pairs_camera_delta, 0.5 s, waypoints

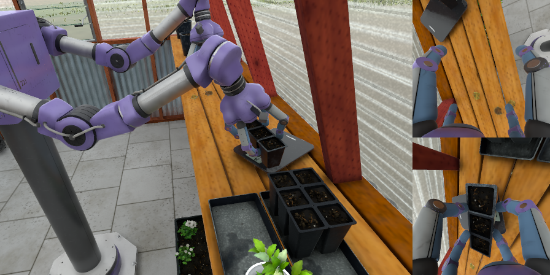R 157 -6 743, 48 64 60, -82 7 57, 81, tips 0 -52 178, 54 1 179, 2 49 178, -53 0 178. L 27 -264 1010, 20 94 28, -81 32 -48, 195, tips 0 110 179, 110 0 179, 0 -110 179, -110 0 179. Camera 1484, -4 -85 -53

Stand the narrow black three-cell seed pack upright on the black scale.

R: position x=+58 y=-25 z=+51 rotation rx=-0.2 ry=-5.7 rz=-5.1 grip=-15 thumb thumb_x=+0 thumb_y=+9 thumb_z=-2 index index_x=-16 index_y=-10 index_z=-5 middle middle_x=-7 middle_y=-5 middle_z=-1 ring ring_x=+14 ring_y=+0 ring_z=-3 | L: position x=+0 y=+0 z=+0 rotation rx=-0.1 ry=+0.0 rz=+0.0
